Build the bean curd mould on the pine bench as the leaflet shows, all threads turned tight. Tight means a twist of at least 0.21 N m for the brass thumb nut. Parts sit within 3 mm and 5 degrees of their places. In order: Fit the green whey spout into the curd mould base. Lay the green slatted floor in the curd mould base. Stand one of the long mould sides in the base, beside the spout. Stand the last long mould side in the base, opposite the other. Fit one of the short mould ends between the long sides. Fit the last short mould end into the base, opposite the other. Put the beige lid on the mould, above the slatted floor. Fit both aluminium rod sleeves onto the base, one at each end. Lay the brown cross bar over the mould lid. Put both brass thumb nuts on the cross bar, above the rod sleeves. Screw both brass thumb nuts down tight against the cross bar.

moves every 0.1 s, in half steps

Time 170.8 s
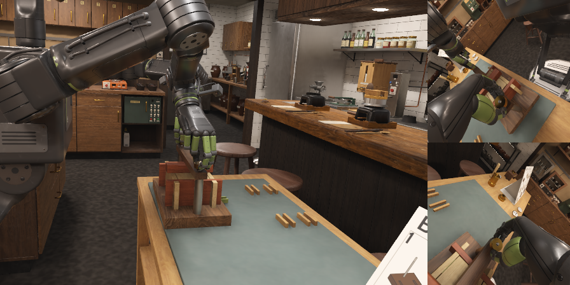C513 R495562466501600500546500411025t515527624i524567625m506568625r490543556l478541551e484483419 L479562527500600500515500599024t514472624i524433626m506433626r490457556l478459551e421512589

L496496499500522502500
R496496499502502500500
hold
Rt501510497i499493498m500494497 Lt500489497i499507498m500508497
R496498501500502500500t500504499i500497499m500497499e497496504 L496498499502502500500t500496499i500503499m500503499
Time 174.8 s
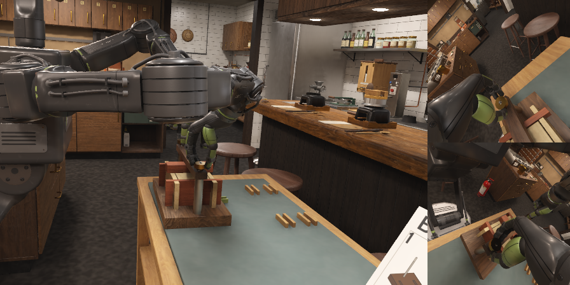C513 R496561466501600502429500570027t515525624i524568625m506567626r490540566l479540559e485512382 L480561527501600501516501401028t515475624i524434625m506432625r490460566l479461560e443485557

Rt500502500i499499500m500498499 Li500503500m500505500
Rt501508498i499497499m500496498r500500498l500500499 Lt501500500i499500500m501500500
Rt501514496i499494498m500494497r500500497l500500497 Lt501493499i499501499m500501499l500500499
Rt501515496 Lt501487497i499504498m500503498r500500497l500500497
R498498500500504500500t501515496i499492498m500493498r500500497 L498498500500504500500i500505499l501500497
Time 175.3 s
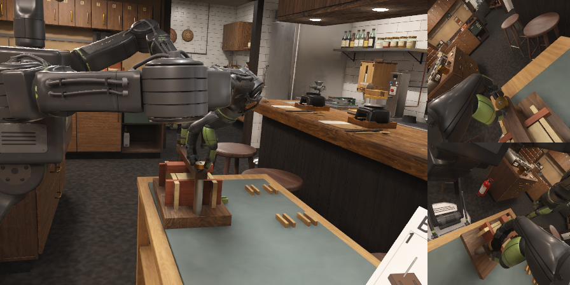C513 R496561466501600502429500571025t515527624i524567625m507566625r490540563l479540556e485512382 L480561527501600501516501401025t515474624i523434625m506434625r490460564l478461558e443485557

R498498500500530502500r500500497l501501498 L498498502498530500500t500490498i500506499m500505498r500500497
R498500500500562502500l501501498 L500498502498562500500r500500497l501499498e476486525
R496498499500580500500r500500497l500501498 L500498502498580500500l501500498
R496498499500586500500 L498498500500586500500t501490498r500500497l500500498
R498500502500584500500t503514497m499492497r500501497l500500498e469470461 L498498500500584500500m500504499r500500497l500500498
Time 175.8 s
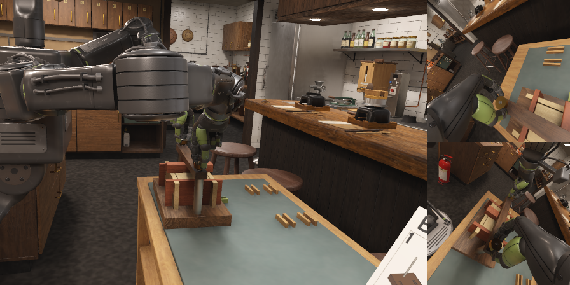C513 R496561466501600501483499599024t514527624i524567625m507566625r490540559l479541554e479510371 L480561527500600500455501411025t515474624i524435625m506434625r490460560l479460554e437483564

R498498502500580500500 L498498500500580500500
R496498501500578500500l500501498e480460485 L498498502500576500500r500499497l500499498e450506553
R496500501500576502500m500493498r499501498 L498498502498574500500
R496498501500574502500e499484504 L496498501498572500500
R496500501500574500500 L496500501500574500500r499499499l500499499e440520552
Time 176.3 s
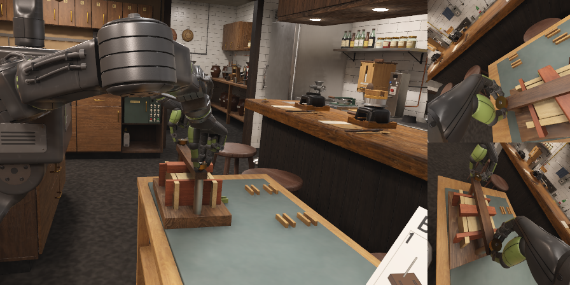C513 R495561465500600501550499587024t514527624i524566625m506566625r490542556l478542552e475502368 L480561527500600500408500461025t515474624i524435625m506434625r490459557l479459552e423486579

R496500501500580500500 L496500499500580500500
R496498501500582500500 L496498501500580500500t500488497m500505498r499499499l500499499
R498498502498580500500 L496498501498578500500t500487497i499507498m500506498r500498499e446524536
R498498502498578500500 L496500501500576500500t500486497m500507498
R498500502500574500500t505515496r500501500l500500499 L496500501500574500500i498508498
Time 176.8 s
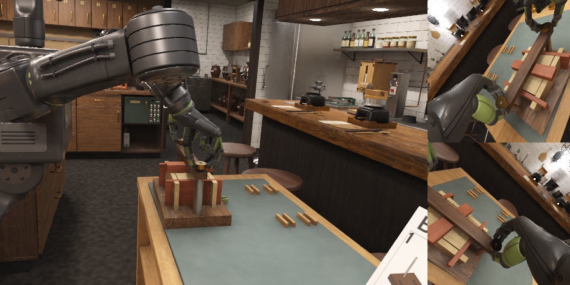C513 R495561466501600502595499532024t513527624i524566625m506566625r490542556l478542551e481497380 L480562527500600501405500531024t515473624i524434625m506434625r490457556l478458551e408492589

R498500502500572500500 L498498502500570500500
R498500502498570502500 L498498502498568500500t500487496e493548517
R498500502498570502500 L498500502498568502500e505572519
R497500504498576502500e516490581 L498500502500574502500e520582515
R497500504498580502500e510480584 L498498502500580502500
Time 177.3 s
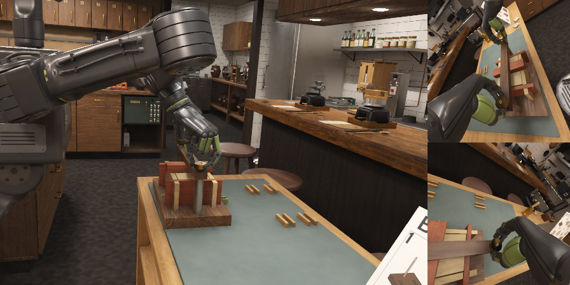C513 R495562466501600502594500467024t514527624i524566625m506566625r490543556l478542551e487494399 L480562527500600501444500583024t515473624i524434626m506434625r490457556l478458551e408506594

R497500504498584502500e500466585 L496498501500586502500
R497498504498588502500e490454583 L496498501500590502500
R497498504500588502500e481450576 L498498502500588502500
R497498504500580500500e480462564 L498498502500580502500
R497498504500552500500 L496498501500552502500e539516480
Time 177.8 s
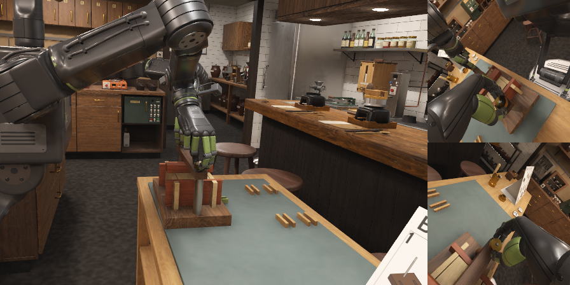C513 R495562466502600501547500412024t514527624i524566625m506566625r490543556l478542551e484483418 L479562527501600500515500599024t515473624i524434626m506433626r490457556l478458551e421512588

R497498504500522502500 L496498499500522502500
hold
hold
R498498500500500500500
hold
L496498501502500500500
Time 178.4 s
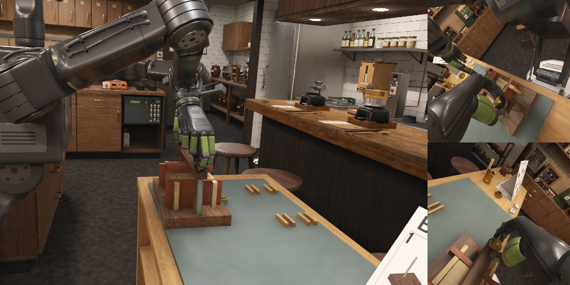C513 R495562466502600501543500410024t514527624i524566625m506566625r490543556l478542551e484483419 L479562527500600499520500598024t515473624i524434626m506433626r490457556l478458551e423513587

hold
Rt505514497i499494499m500494498 Lt500489498m500508497
R498498502500504502500t502506499i499497499m500497499 L498498500502504502500t500495499i500504499m500504499
R497498504500506502500t500499500i500501500m500501500 L498498500502506502500t500501500i500499500m500499500
R497500504500482502500t500498500i500503500m500503500 L498498500502482502500t500502500i500497500m500497500
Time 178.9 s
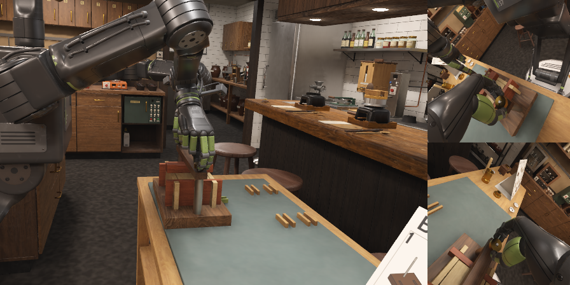C513 R495562466501600501541500409026t514526624i524567625m506567626r490543556l478542551e484483420 L479562527501600500522500598026t514473624i524433626m506432626r490457556l478458551e424513587

R498498502500446502500t500496500i500504500m500504500 L496498499502448502500t500504500i499496500m500496500
R496498501500422502500 L496498499502422500500e445488528
R494498499500414500500 L496498497500412500500t500502500
R497498495500412500500e491490438 L497496495500412500500
R499498496500416500500 L497498495500416500500e456464512
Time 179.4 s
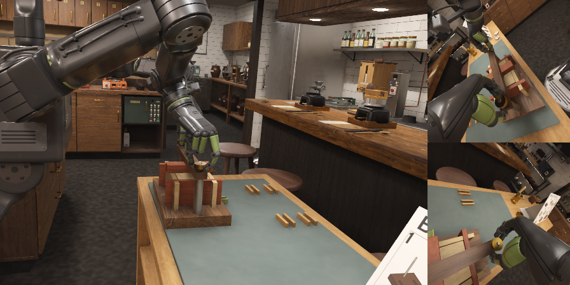C513 R495562466500600501588500453034t514522624i524571625m506571626r490543556l478542551e483481409 L479562528500600501457499590033t514477624i523429626m506428626r490457556l478458551e411510593

R501498496500420498500 L499498496500420500500
R501498496502424498500m500501500r500499502l500499501 L501496496500424500500
R498498498502428500500l501499502 L501498496500426500500i500499500m500499500r500501501l500501501
R498498498500426500500t501500500r500497503l500499503 L499498496500424500500r500501502e509492495
R498498498500422500500i500501500r500499505l501498504e478526416 L498498498500420500500t501501500m500500499r500502506l501502505
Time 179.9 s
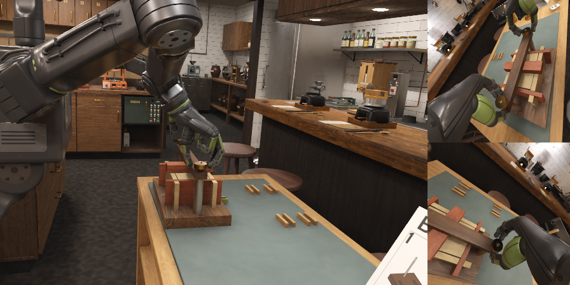C513 R495561466500600501597499523034t514522624i524571625m506572626r490541558l478541553e480485388 L479562527499600500409499541034t514477624i523428626m506428626r490458557l478459552e407503593

R498498498500418500500l501499505 L500498498500416498500r500501504l500501503
R500498498502420498500r500500503e474524431 L500496498500418498500r500503504l501501506
R501498496502424500500r500500502l500500503e473506451 L500498498500424500500r500502503
R500498498500426500500r500500502 L500498498502426500500r500501503l501501504
R500498500500432500500r500500502l500500502 L500498500502430500500r500500502l500500502
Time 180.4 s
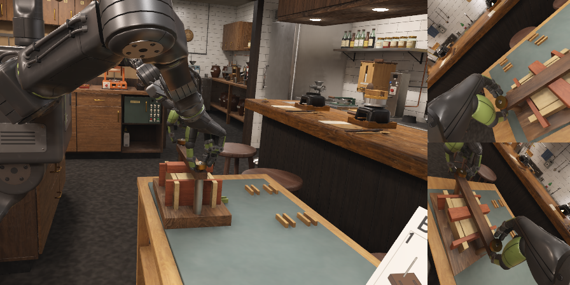C513 R495561466500600501558499582035t515522624i524572625m506572626r490540564l478539558e473489373 L479562527500600500405500469035t515478624i523428626m506428625r490461563l479461559e420499586

R500498500502436498500r500500502e501538478 L500498500500436500500r500500502
R498498500502438498500r500500502e511564477 L500498500500438500500r500499502
R498498500500432498500e520582487 L500498500500434500500
R498500498498428498500e526584502 L498498498500428500500
R498500498500422500500 L498500500500424500500e547472440
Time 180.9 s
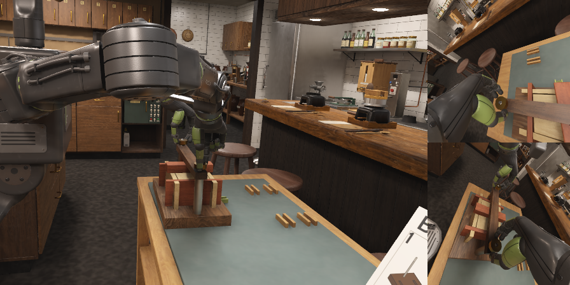C513 R496561466501600501501499600035t515522624i524572625m506572626r490540566l478539559e476505369 L480562527501600500441500420035t515478624i523428626m506428625r490460566l478461560e435496575

R498498500500416500500 L498498500500418500500e539442427
R498498502500412498500 L498496502500414500500e532442424
R497498504500414498500 L498496502500414500500e526462435
R497498504500428500500 L497498504500430500500e519478452
R497496504500460500500 L498498502500462500500
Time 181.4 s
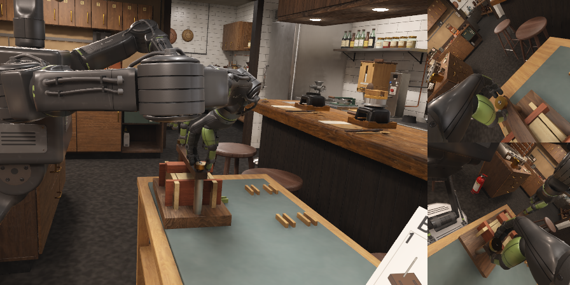C513 R496561466500600501433499574035t515522624i524572625m506572626r490540566l478539559e485511381 L480562527501600500510500401035t515478624i523428626m506428625r490460566l478461560e442485558

hold
hold
R496498499
hold
Rt500503500i500497500m500496499 Lt500498500i500505499m500503500
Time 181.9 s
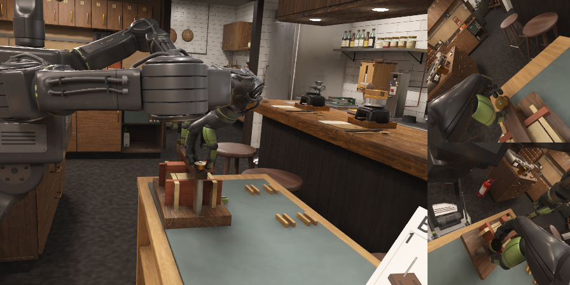C513 R496561466500600501429499570035t515522624i524572625m506572626r490540566l478539559e485511382 L480561527501600500515500401035t515478624i523428626m506428625r490460566l478461560e443484557

Rt500504500i500495500m500494499 Lt500496500i500507499m500504500
Rt500504500i500495500m500495500
Rt500504500i500495500m500496500 Lt500497500i500504500m500504500
Rt500499500i500499500m500501500 Lt500502500i500499500m500504500
Rt500505499i499497499m500498499r500500499 Lt500501500i500499500m500499500
Rt501511497i499495498m500495498r500500497l501500498 Lt500494499i500503499m500502499r500500499l500500499
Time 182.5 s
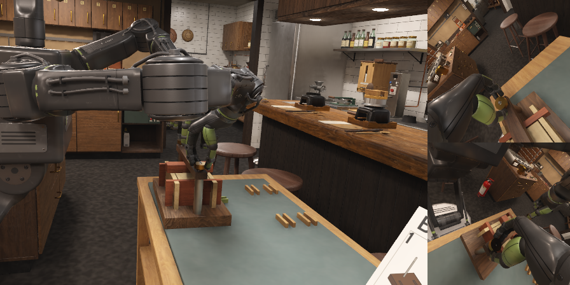C513 R496561466500600501429499571026t515526624i524568625m506567625r490540566l478539559e485511382 L480561527501600500515500401029t515476624i523433625m506432625r490460566l478461560e443485557

Rt501516496i499492498m500493498 Lt501488498i500505499m500504498r500500497l501500497
R498498500500502500500r500500497l501500497 L498498502500502500500t500493499i500503499m500503499
R498498500500528500500i499491498m500493498r500500497 L496498501500526500500t500494499i499503500m500503499r500500497
R498500500500560498500l501500498 L496498501500558500500t500492498i499504499m500504499r500500497l501500498
R496500499498578498500t502514497r500500497l500500498 L496498501500578500500t500491498i499505499l500500498e471488532
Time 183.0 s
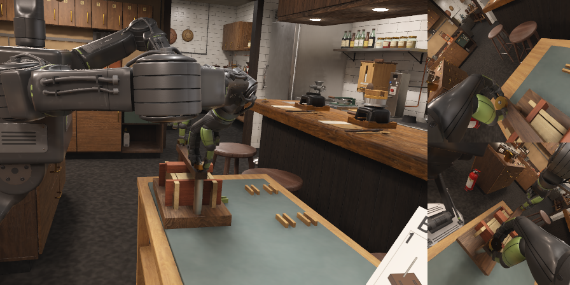C513 R496561466501600501452499588024t514527624i524567625m507566625r490540561l479539556e483511377 L480561527501600500487500401026t516474624i523434625m506433625r490460562l479461556e441484559

R496500499500586500500l500500498 L496500501500586500500t500489497m500505498r500500497l500500498
R498500502500584500500 L495500503500584500500t499488497i500506498r500500497l500500498
R498500502500580500500t504514496r500501497l500501498e474464474 L495498503500578500500t499487496i499507498m500506498l500499498e454500550
R496500501500576500500t504513496i498493498l500501498 L495498503500576500500i499507498r500499498l500499498
R496500501500572500500l500501498 L495500503500574500500l500499498
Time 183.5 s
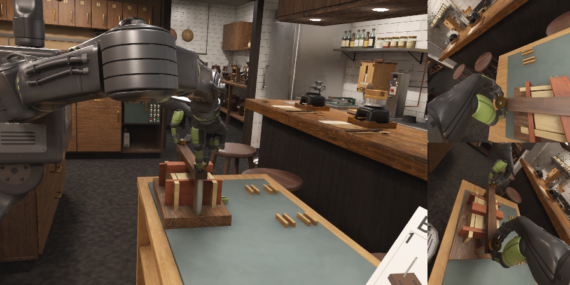C513 R496561465501600501523499597024t515527624i524567625m507566625r490541557l478541553e475503368 L480562526500600500423501436025t517473624i523434625m506433625r491460558l479460553e430483572

R496500501500572500500t503515496i498492498r500501498l500501498 L495500503500572500500r499499498e443518556
R496500501500576500500i499492498e508494513 L495500503500574500500
R496500501500580502500r500501499l500501499 L495500503498578500500
R495500503500582502500r499502499 L495500503498580500500t498487497r500498499l500499499
R495500503498580500500 L495500503498580500500e440524540
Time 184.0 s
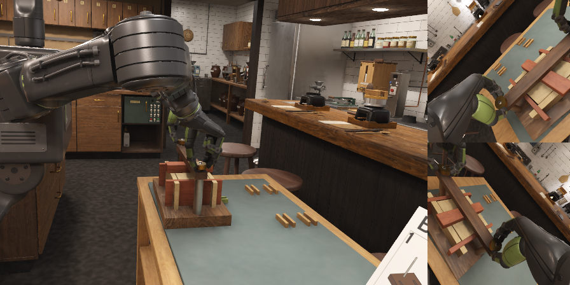C513 R495561465500600501581499559024t514527624i524567625m507566625r490543556l478542551e478500372 L480562526500600501400500501025t516473624i524434625m507433625r490458556l478459551e414489586

R495498503498576500500 L495500505500576500500
R495498503500574500500 L497500506500574500500
R497500504500572500500e527478579 L497500504498570500500
R497500504498570502500 L499498504498568500500e491544519
R495500503498570502500 L499498504498568500500e503570521
